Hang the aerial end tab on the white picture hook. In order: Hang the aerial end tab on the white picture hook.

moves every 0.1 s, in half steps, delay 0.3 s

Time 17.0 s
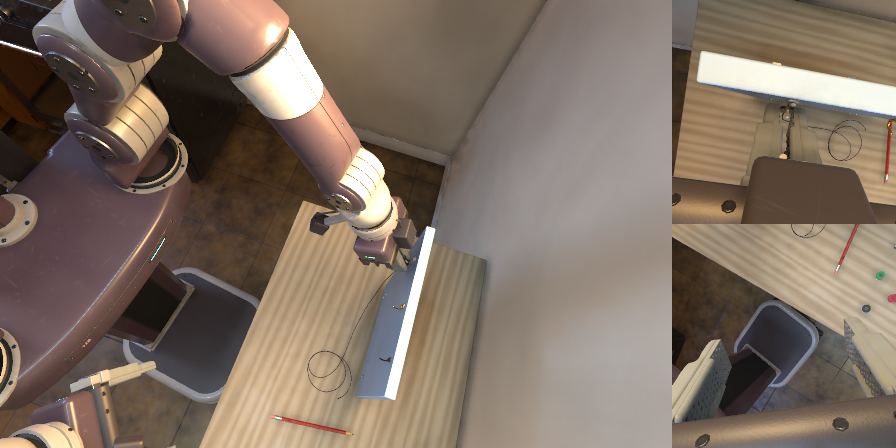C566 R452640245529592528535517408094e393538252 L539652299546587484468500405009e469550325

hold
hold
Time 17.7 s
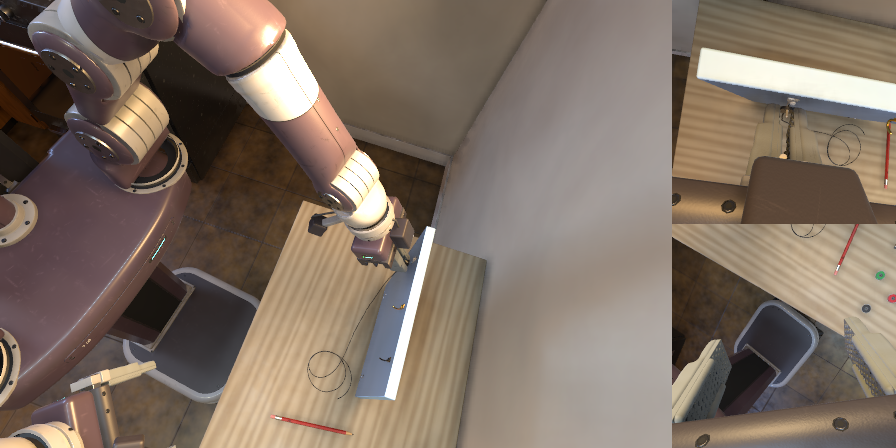C566 R452640245529592528535517408094e393538252 L539652299548586483468499405009e469550325

L491494504500500498500
L481490507499500496522
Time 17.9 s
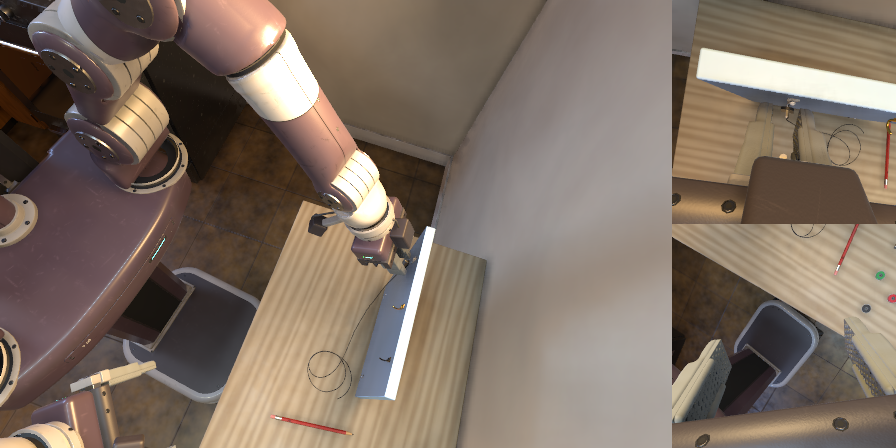C566 R452640245529592528535517408094e393538252 L539652299548586484468499405020e469550325

L463478511499500494500
L448464515498500490526
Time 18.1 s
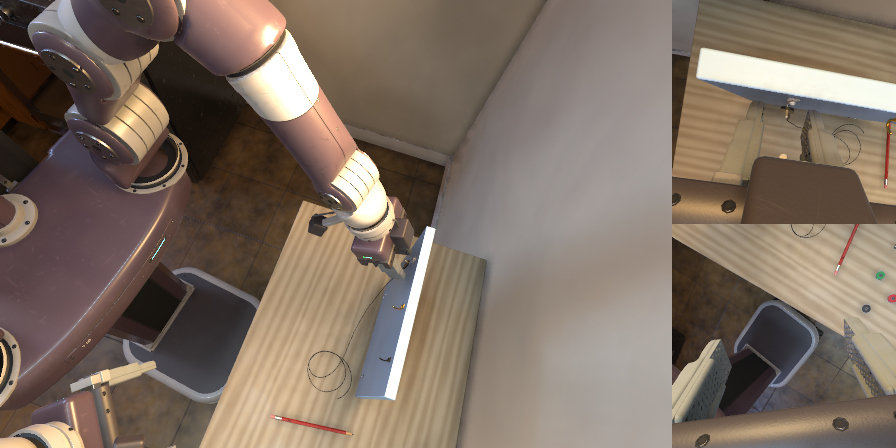C566 R452640245529592528535517408094e393538252 L539652299548586484468499405035e469550325

L438450519496500489500
L435442522496500489511
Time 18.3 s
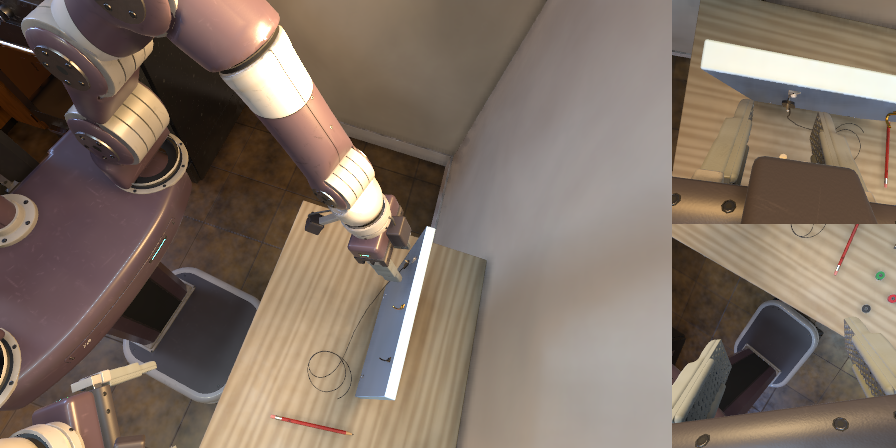C566 R452640245529592528535517408094e393538252 L537651299549586483468499405057e466549326

L450452515496500491500
L467468508497500494500
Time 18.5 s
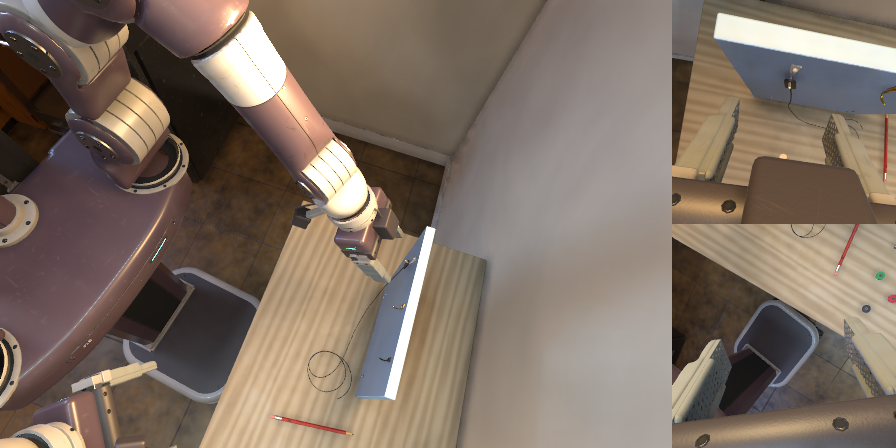C566 R452640245528592528535517408094e393538252 L532647301552584482468500405083e457549329

L485484505500500498500
hold
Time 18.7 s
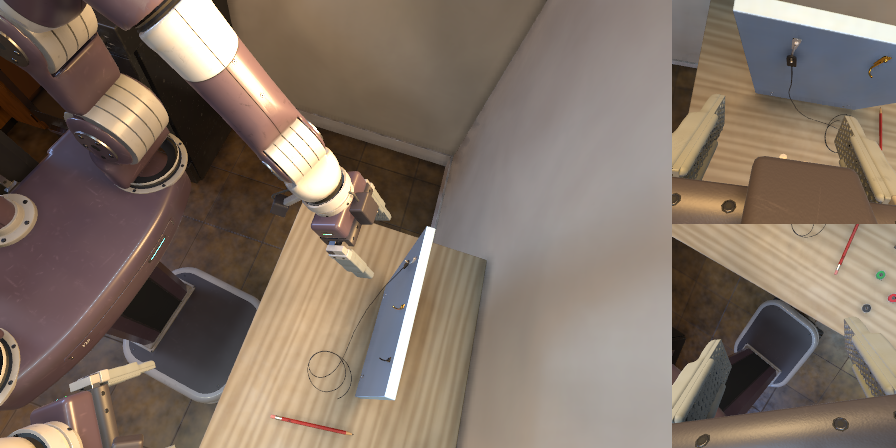C566 R452640245529592528535517408094e393538252 L525641304556581481468500405094e446546333

hold
hold
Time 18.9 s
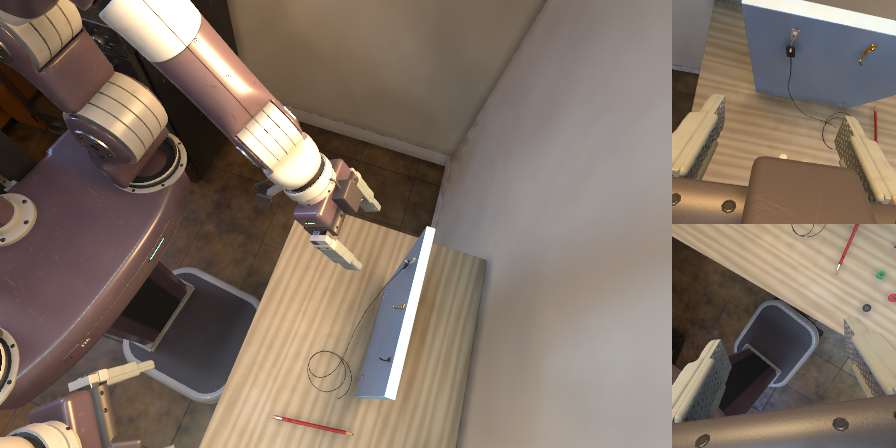C566 R452640245529592528535517408094e393538252 L521637305558579480468499405094e440545336

hold
L498498500
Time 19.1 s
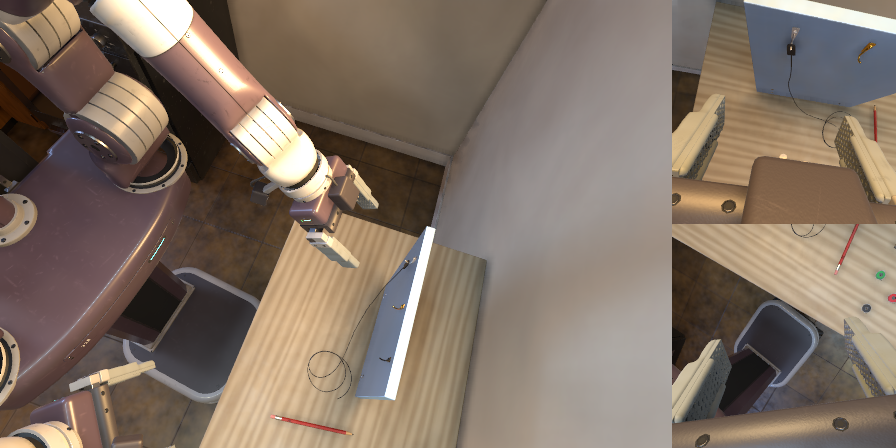C566 R452640245529592528535517408094e393538252 L521636305558579480468500405094e439545336

hold
hold
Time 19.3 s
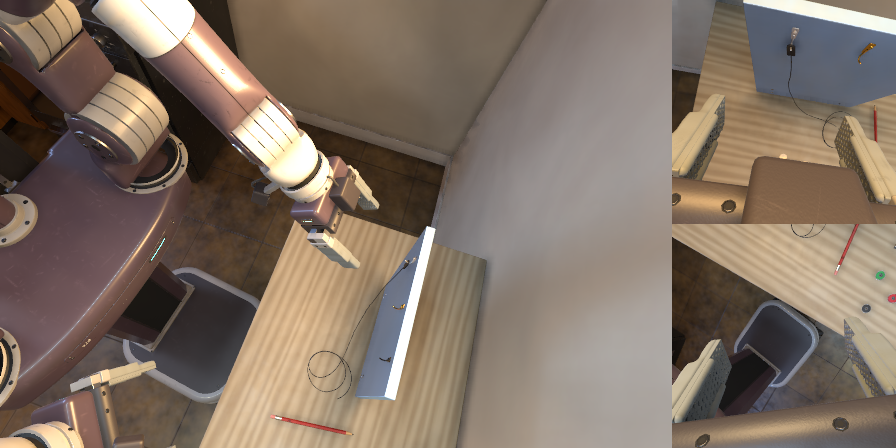C566 R452640245529592528535517408094e393538252 L521636305558579480468500405094e439545336

hold
hold
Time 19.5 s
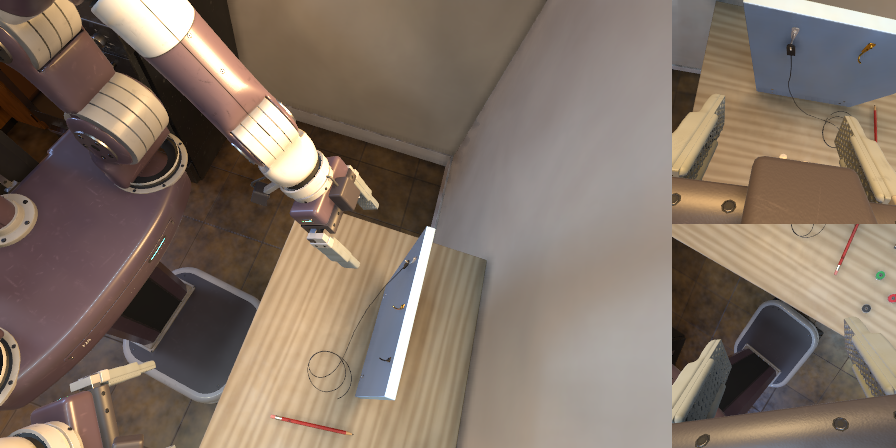C566 R452640245529592528535517408094e393538252 L521636305558579480468500405094e439545336

hold
hold
